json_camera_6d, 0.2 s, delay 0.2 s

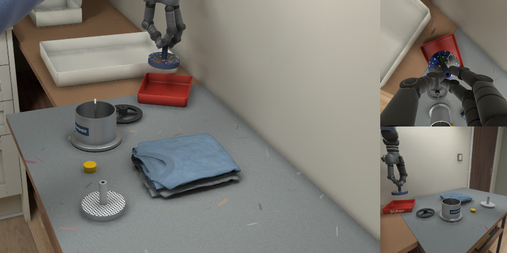R -82 -249 1711, 0 90 44, 86 22 -46, 0, tips 0 -8 175, 15 20 178, -15 1 174. Camera 776, 5 -88 -48
{"arm": {"position": [-0.082, -0.249, 1.711], "rotation": [0.508, -0.378, 0.774, 0.862, 0.219, -0.458], "gripper": 0.000, "thumb": [0.000, -0.008, 0.175], "index": [0.015, 0.020, 0.178], "middle": [-0.015, 0.001, 0.174]}}

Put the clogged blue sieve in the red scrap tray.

{"arm": {"position": [-0.078, -0.220, 1.738], "rotation": [0.561, -0.372, 0.739, 0.828, 0.239, -0.508], "gripper": 0.000, "thumb": [0.000, 0.016, 0.162], "index": [0.015, -0.008, 0.165], "middle": [-0.015, -0.011, 0.168]}}
